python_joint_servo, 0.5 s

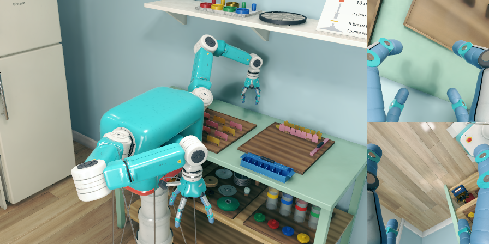R joints 86 82 -61 117 109 -98 -34, 391 -315 206, 0 0 -100, 0 100 0, 126, tips 0 -73 123, 72 0 123, 0 72 123, -72 0 123. L joints 55 142 -94 92 -52 68 -159, 93 729 143, 0 -1 -100, -36 -93 1, 80, tips 0 46 123, 47 0 123, 0 -47 123, -47 0 123. Torso joints 398. Base. Camera 922 -1171 1006, -49 75 -44, 83 56 2
right.servo_j([1.503, 1.432, -1.060, 2.034, 1.900, -1.713, -0.594])
right.gripper.move(0.126)
right.move_thumb(0.000, -0.073, 0.123)
right.move_index(0.072, 0.000, 0.123)
right.move_middle(0.000, 0.072, 0.123)
right.move_ring(-0.072, 0.000, 0.123)
left.servo_j([0.957, 2.476, -1.646, 1.600, -0.907, 1.189, -2.768])
left.gripper.move(0.080)
left.move_thumb(0.000, 0.046, 0.123)
left.move_index(0.047, 0.000, 0.123)
left.move_middle(0.000, -0.047, 0.123)
left.move_ring(-0.047, 0.000, 0.123)
torso.move(0.398)
base.move(0.000, 0.000, 0.000)

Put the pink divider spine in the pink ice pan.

left.servo_j([0.839, 2.258, -1.430, 1.526, -0.937, 1.184, -2.238])
left.gripper.move(0.045)
left.move_thumb(0.000, 0.030, 0.123)
left.move_index(0.026, 0.000, 0.124)
left.move_middle(0.000, -0.026, 0.123)
left.move_ring(-0.026, 0.000, 0.124)
